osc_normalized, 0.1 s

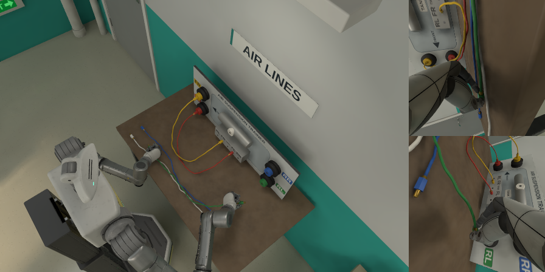R 612 -304 878, 61 -29 -74, 39 92 -4, 1, tips 17 39 135, 17 63 137, 7 49 67, -11 47 60. L 438 279 795, 17 83 -53, -98 20 0, 5, tips 16 -34 133, 17 -64 134, 7 -47 78, -11 -43 70. Base. Camera 131 -603 2493, 31 39 -87, 80 -61 1

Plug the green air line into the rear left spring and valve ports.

[0.004, 0.001, -0.002, 0.000, 0.000, 0.000, 1.00, 0.000, 0.000, 0.000, 0.000, 0.000, 0.000, 0.000, 0.000, 0.000, 0.000, 0.000, 0.000, 0.017, 0.000, -0.005, 0.002, 0.002, -0.006, 0.69, 0.000, 0.000, 0.000, 0.000, 0.000, 0.000, 0.000, 0.000, 0.000, 0.000, 0.000, 0.000, 0.000, 0.000, 0.000]
